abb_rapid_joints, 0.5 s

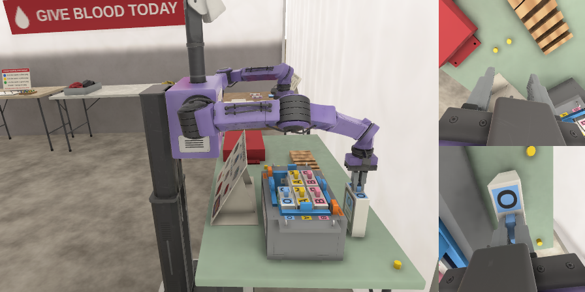R joints 99 16 55 61 -42 -79 -30, 623 -138 178, 0 0 -100, 100 -2 0, 14. L joints 123 85 64 117 -46 -116 111, 420 379 316, 0 0 -100, 64 -77 0, 54. Torso joints 780. Base. Camera 215 -1118 724, -8 93 -36, 100 7 -5
T_ROB_R: MoveAbsJ [99.2,16.1,55.1,60.5,-42.4,-79.4,-29.6], vmax, fine, tool0;
T_ROB_R: g_MoveTo 13.7;
T_ROB_L: MoveAbsJ [122.6,84.5,64.4,117.4,-45.5,-116.3,111.1], vmax, fine, tool0;
T_ROB_L: g_MoveTo 53.7;
Set_torso [780.0];
Set_base [0.0,0.0,0.0];

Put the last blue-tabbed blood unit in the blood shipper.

T_ROB_R: MoveAbsJ [108.1,18.2,57.7,63.7,-35.9,-89.5,-25.4], vmax, fine, tool0;
T_ROB_R: g_MoveTo 0.0;
T_ROB_L: MoveAbsJ [122.7,84.7,64.5,117.5,-45.5,-116.4,111.2], vmax, fine, tool0;
Set_base [0.2,0.0,0.0];
